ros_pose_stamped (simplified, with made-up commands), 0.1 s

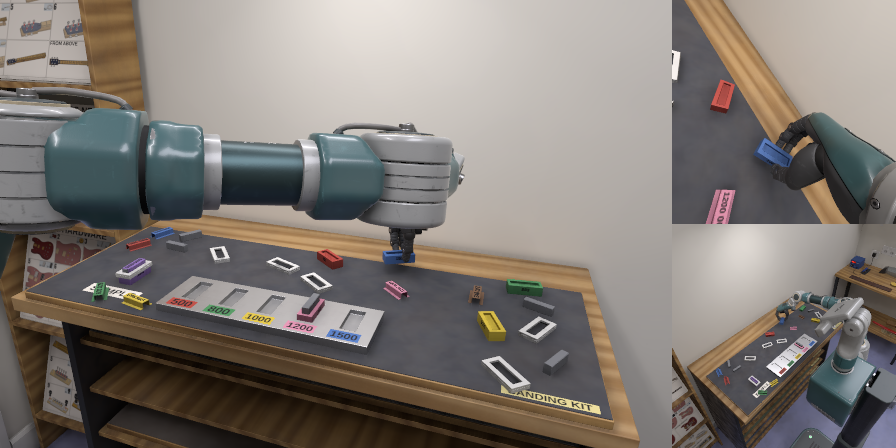R 654 -385 59, 0 0 -100, 88 47 0, 22, tips 15 26 124, 24 64 125, 6 63 125, -10 41 58, -21 41 53. Base. Camera -243 -544 456, 89 30 -36, 32 -95 1
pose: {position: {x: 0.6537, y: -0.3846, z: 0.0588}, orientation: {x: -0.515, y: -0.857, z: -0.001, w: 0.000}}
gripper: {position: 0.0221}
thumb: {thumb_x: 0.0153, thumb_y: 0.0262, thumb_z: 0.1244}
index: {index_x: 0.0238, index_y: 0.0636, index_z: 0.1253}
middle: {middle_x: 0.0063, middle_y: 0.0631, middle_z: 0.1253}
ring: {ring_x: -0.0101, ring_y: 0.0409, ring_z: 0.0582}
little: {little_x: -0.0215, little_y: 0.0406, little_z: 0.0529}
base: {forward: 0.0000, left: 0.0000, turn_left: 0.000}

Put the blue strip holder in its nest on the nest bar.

pose: {position: {x: 0.6298, y: -0.3818, z: 0.0668}, orientation: {x: -0.465, y: -0.885, z: -0.001, w: 0.001}}
gripper: {position: 0.0071}
thumb: {thumb_x: 0.0152, thumb_y: 0.0339, thumb_z: 0.1227}
index: {index_x: 0.0227, index_y: 0.0605, index_z: 0.1245}
middle: {middle_x: 0.0060, middle_y: 0.0585, middle_z: 0.1238}
ring: {ring_x: -0.0105, ring_y: 0.0413, ring_z: 0.0580}
little: {little_x: -0.0211, little_y: 0.0407, little_z: 0.0527}
base: {forward: 0.0001, left: 0.0000, turn_left: 0.000}
